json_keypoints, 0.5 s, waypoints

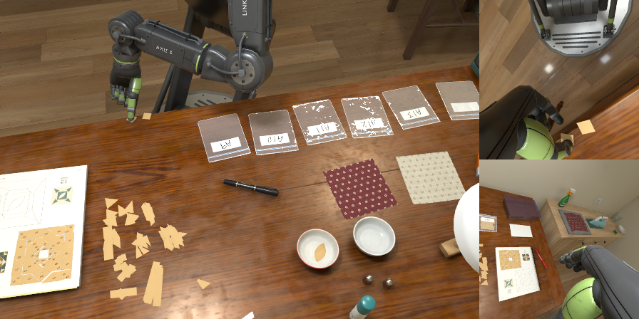R 449 72 514, 0 0 -100, 100 0 0, 96, tips 15 -12 123, 21 106 124, 4 106 125, -13 107 122, -28 104 102. L 317 62 -4, 68 37 -63, 41 52 75, 14, tips 15 -26 125, 15 -66 125, 6 -44 74, -10 -40 66, -22 -39 59. Camera 749 675 846, -46 -30 -83, -55 83 0
{"right": {"points": [449.4, 72.6, 634.4, 391.2, 72.3, 514.5, 507.2, 72.5, 514.3], "thumb": [14.9, -12.0, 123.1], "index": [21.1, 105.6, 124.2], "middle": [3.9, 106.3, 125.3], "ring": [-12.6, 106.7, 121.6], "little": [-28.2, 104.3, 102.2]}, "left": {"points": [234.8, 17.8, 71.4, 323.6, 71.0, 8.5, 309.8, 53.3, -16.9], "thumb": [14.7, -26.1, 124.8], "index": [15.3, -66.3, 125.2], "middle": [6.4, -43.7, 74.2], "ring": [-9.8, -39.9, 66.0], "little": [-21.7, -39.5, 59.4]}}

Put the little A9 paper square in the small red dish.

{"right": {"points": [449.6, 72.6, 634.3, 391.4, 72.4, 514.4, 507.4, 72.6, 514.3]}, "left": {"points": [232.2, 16.0, 71.4, 318.1, 65.5, 3.0, 310.0, 55.0, -11.9], "thumb": [16.7, -43.2, 120.3], "index": [17.7, -51.7, 121.1], "middle": [6.2, -43.7, 70.7], "ring": [-9.8, -41.1, 63.5], "little": [-21.1, -39.5, 56.9]}}
